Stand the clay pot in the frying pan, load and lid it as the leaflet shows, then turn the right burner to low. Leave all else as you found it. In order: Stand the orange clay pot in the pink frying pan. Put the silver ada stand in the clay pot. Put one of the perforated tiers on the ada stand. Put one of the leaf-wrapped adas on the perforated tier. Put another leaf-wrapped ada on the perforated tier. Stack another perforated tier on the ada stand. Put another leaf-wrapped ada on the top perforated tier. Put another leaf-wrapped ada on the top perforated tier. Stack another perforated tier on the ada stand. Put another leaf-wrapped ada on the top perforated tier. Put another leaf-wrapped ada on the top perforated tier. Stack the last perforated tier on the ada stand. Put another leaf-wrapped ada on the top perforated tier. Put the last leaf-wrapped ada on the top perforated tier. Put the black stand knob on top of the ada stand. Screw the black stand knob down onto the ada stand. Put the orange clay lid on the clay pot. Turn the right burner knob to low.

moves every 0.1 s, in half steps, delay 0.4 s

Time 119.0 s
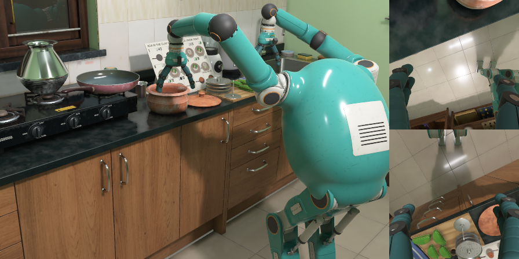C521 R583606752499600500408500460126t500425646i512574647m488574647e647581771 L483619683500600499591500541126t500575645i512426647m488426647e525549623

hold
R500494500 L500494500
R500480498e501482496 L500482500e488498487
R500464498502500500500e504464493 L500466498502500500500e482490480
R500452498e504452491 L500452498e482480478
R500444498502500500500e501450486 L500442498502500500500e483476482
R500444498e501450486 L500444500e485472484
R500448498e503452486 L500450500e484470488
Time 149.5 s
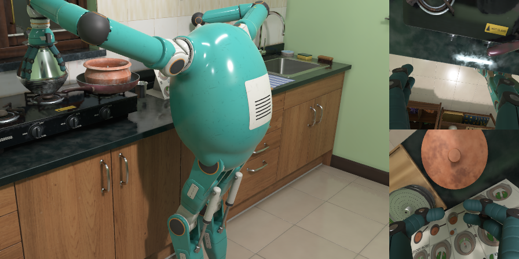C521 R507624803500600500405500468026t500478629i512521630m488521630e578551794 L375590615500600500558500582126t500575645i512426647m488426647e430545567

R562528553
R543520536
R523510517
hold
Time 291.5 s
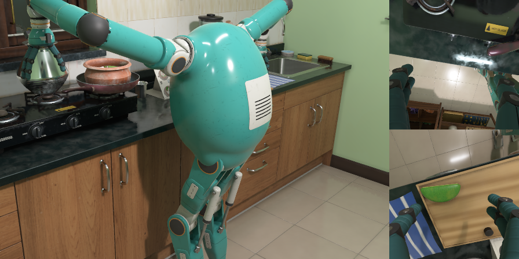C521 R591638839500600499419499441109t500436646i512562646m488563647e600543775 L375590615500600500558500582126t500575645i512426647m488426647e430546567

hold
hold
R498516500
R498532500
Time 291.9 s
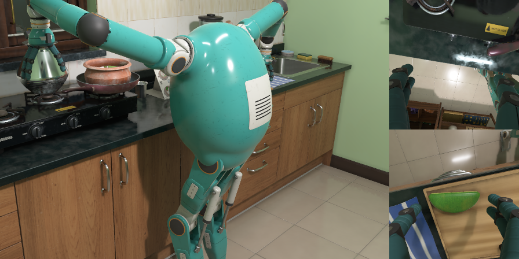C521 R597649842500600500422500438109t500436646i512562646m488563647e597548781 L375590615500600500558500582126t500575645i512426647m488426647e430546567

R498536502500498500500
R498530502
R487518493
R478506487
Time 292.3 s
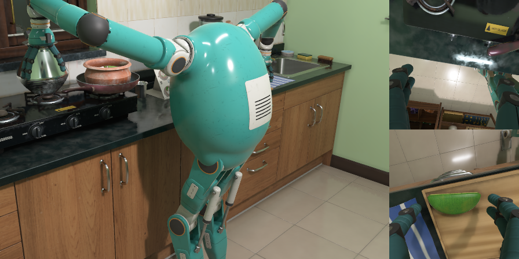C521 R597651842500600500422500438109t500436646i512562646m488563647e597548781 L375590615500600500558500582126t500575645i512426647m488426647e430546567

R475500484
R477500485
R489504494
R503508503
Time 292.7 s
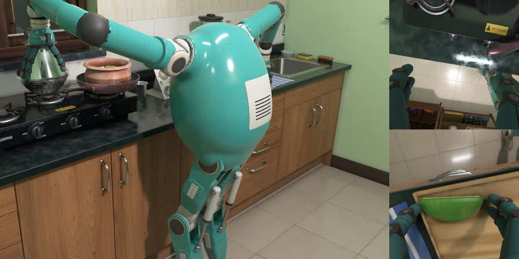C521 R595656841500600500422500437109t500436646i512562646m488563647e594550784 L375590615500600500558500582126t500575645i512426647m488426647e430546567

R507508504
hold
R500502500
R500502500
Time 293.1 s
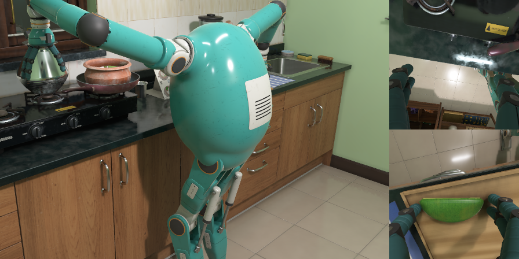C521 R592657839500600500422500437109t500436646i512562646m488563647e595549783 L375590615500600500558500582126t500575645i512426647m488426647e430546567

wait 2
R500502502500504500500t500509500i500491500m500492500
R500502502500506500500t500512500i500489500m500488500
Rt500508500i500499500m500498500
Rt500504501i500499501m500498501
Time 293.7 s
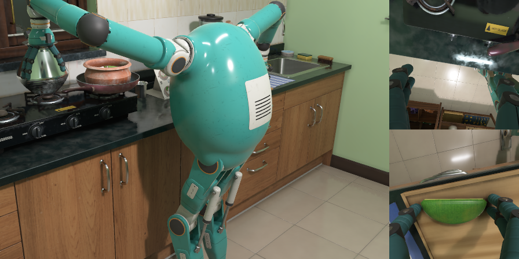C521 R593657839500600500422500437109t500436646i512562646m488563647e595550783 L375590615500600500558500582126t500575645i512426647m488426647e430546567

Rt500507501i500496501m500496501
Rt500508501i500491501m500492501
Rt500508501
R500496500498502500500t500509501i500491501m500490501
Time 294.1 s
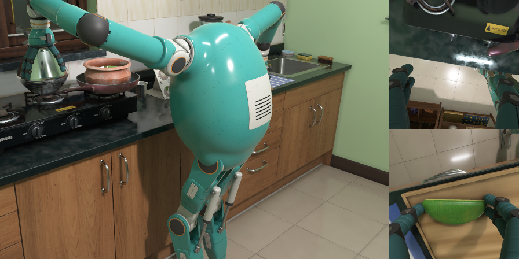C521 R593657840500600500420500439098t500442645i512557646m488558647e595550784 L375590615500600500558500582126t500575645i512426647m488426647e430546567

R500486500t500510501
R500460502
R494434499i500493500e528478467
R480420489500496500500
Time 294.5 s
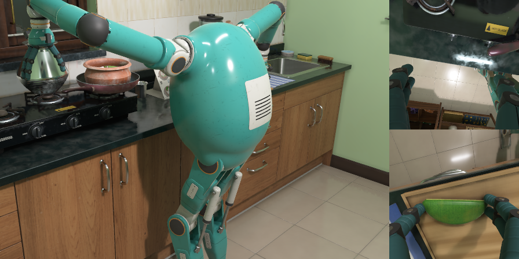C521 R592657840500600500420500440096t500443646i512555647m488557647e595550784 L375590615500600500558500582126t500575645i512426647m488426647e430546567

R458420478500490500500
R428438464500482500500
R402458454500476500500
R389468447498474500500
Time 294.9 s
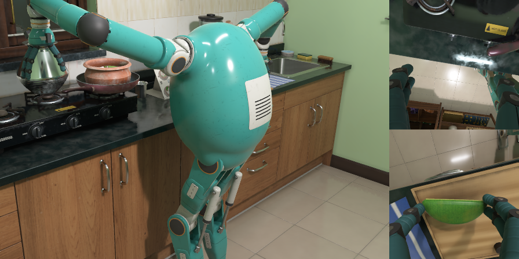C521 R592647839500600500420500440095t500443646i512554647m488557647e598547780 L375590615500600500558500582126t500575645i512426647m488426647e430546567

R385468446498474500500
R385468446500474502500
R387470446500474502500
R387470444498474502500
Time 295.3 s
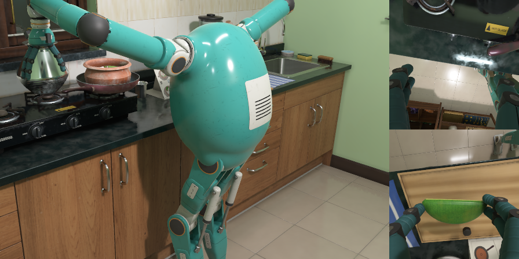C521 R574635831500600500429500429095t500443646i512554647m488557647e602541772 L375590615500600500558500582126t500575645i512426647m488426647e430546567

R387470446498474500500
R387470446500474500500
R387470444500474502500
R388470443498474502500
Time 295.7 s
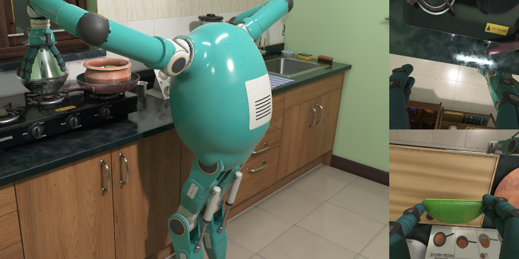C521 R550628819501600500445500417095t500443646i512554647m488557647e601541773 L375590615500600500558500582126t500575645i512426647m488426647e430546567

R388468441498474500500
R391468439500474500500
R393470436500474500500
R396470432500474502500e404520546
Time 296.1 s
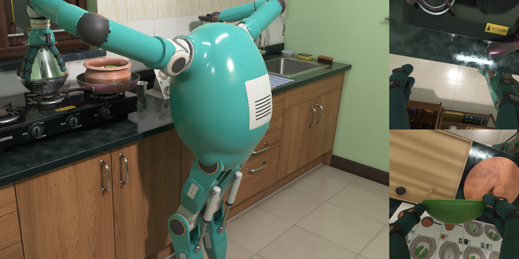C521 R525621807500600500462500408095t500443646i512554647m488557647e594544781 L375590615500600500558500582126t500575645i512426647m488426647e430546567

R397470428500472502500e393512538
R398468424500472500500
R400470423498474500500
R403468421498474500500
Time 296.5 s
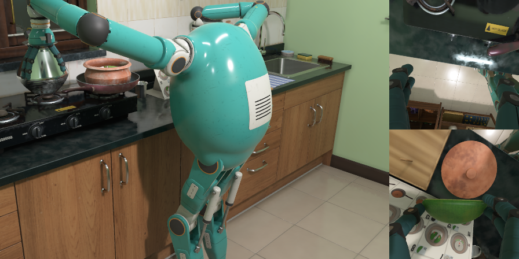C521 R501615794501600500481500402095t500443646i512554647m488557647e578551794 L375590615500600499558500582126t500575645i512426647m488426647e430546567

R405470418500474500500
R406470416500474502500e376492485
R408470416500474502500e379484471
R408470416500474500500
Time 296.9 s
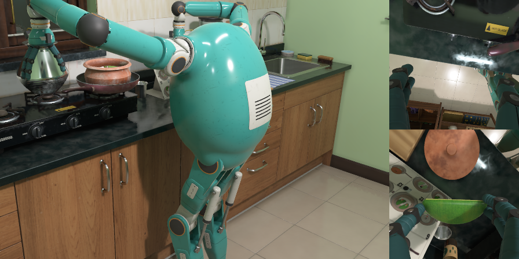C521 R479608777501600500501500400095t500443646i512554647m488557647e553554801 L375590615500600499558500582126t500575645i512426647m488426647e430546567

R406470416500474500500
R406472416500474502500
R406474416500474502500
R406480416497472503500e406488426
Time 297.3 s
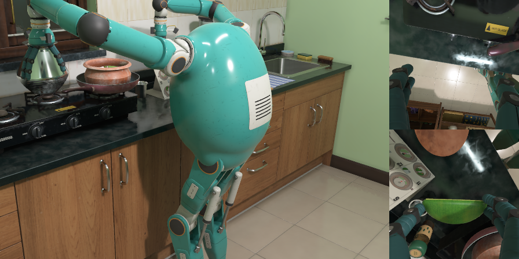C521 R459601759501600500521500402095t500443646i512554647m488557647e525553798 L375590615500600499558500582126t500575645i512426647m488426647e430546567

R404488415496472507500e416492424
R404496415496474509500e423498420
R404500415494474509500e429504415
R407500418494474509500e436504410
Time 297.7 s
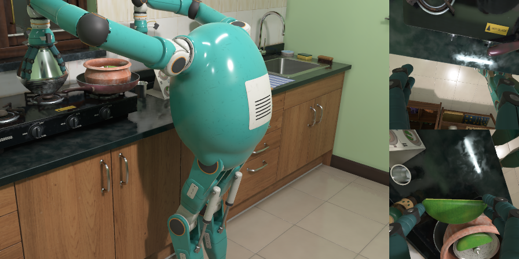C521 R438595741501600500540499408095t500443646i512554647m488557647e500551785 L375590615500600499558500582126t500575645i512426647m488426647e430546567

R414502424496476509500e446504410
R433500440496480507500
R453500461497486505500
R475500482
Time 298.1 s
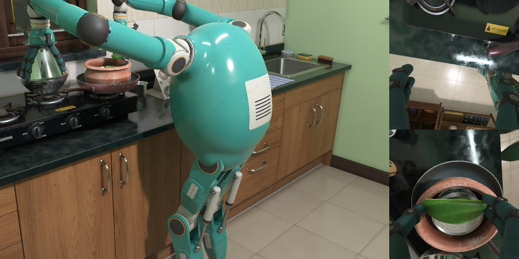C521 R417594722497600496557499418095t500443646i512554647m488557647e483550767 L375590615500600499558500582126t500575645i512426647m488426647e430546567

hold
hold
R500500500500500502500
hold
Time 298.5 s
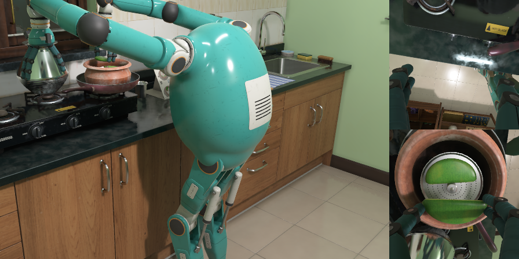C521 R405594710494600493568499426095t500443646i512554647m488557647e473551749 L375590615500600500558500582126t500575645i512426647m488426647e430545567

hold
R497510503500492500500
R493522505500486500500
R493532503500488500500
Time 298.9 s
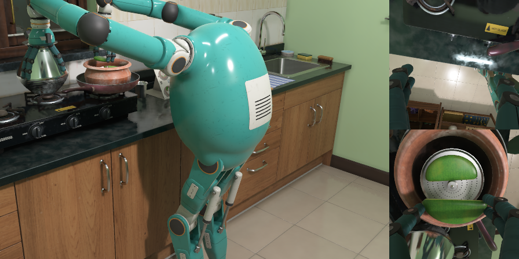C521 R404594710493599493568499426095t500443646i512554647m488557647e473551749 L375590615500600500558500582126t500575645i512426647m488426647e430545567

R496534499500492500500
R497534497
R497532497
R498520500
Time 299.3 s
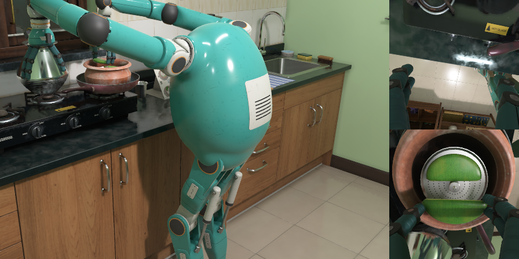C521 R403597711493599492572499431095t500443646i512554647m488557647e472553749 L375590615500600500558500582126t500575645i512426647m488426647e430545567

hold
hold
hold
hold
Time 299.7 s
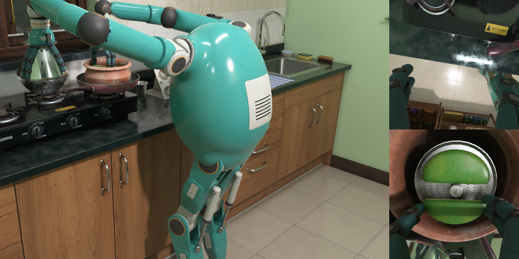C521 R403605710494599492574499433095t500443646i512554647m488557647e472557749 L375590615500600500558500582126t500575645i512426647m488426647e430545567

R500500500500498500500t500505500i500497500m500496500
R500500500500494500500t500499500i500500501m500500501
R500500500500494500500t500498500i500501500m500502500
R502496502500494500500t500497500i500503500m500503500
R512476511505502497500t500497500i500504500m500504500
R523454517507508495500t500497500i500505500m500502500
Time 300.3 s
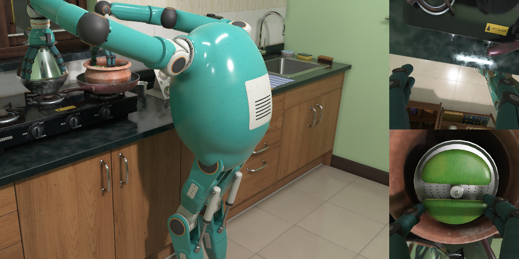C521 R402605711494599492575499433096t500443646i512554647m488557647e472558749 L375590615500600500558500582126t500575645i512426647m488426647e430545567

R523448515510508492500i500504500
R516456510510504490500
R507474504508500493500e500474482
hold
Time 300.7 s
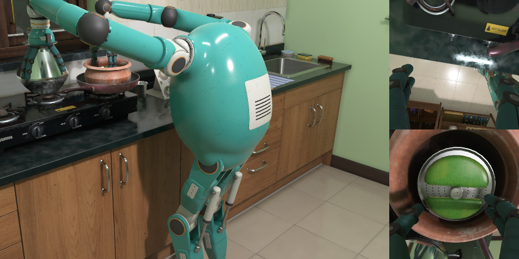C521 R404601712495600494575500434102t500440646i512557647m488560647e472556749 L375590615500600500558500582126t500575645i512426647m488426647e430546567

hold
hold
Rt500499500i500502500m500501500
Rt500496500i500505500m500504500
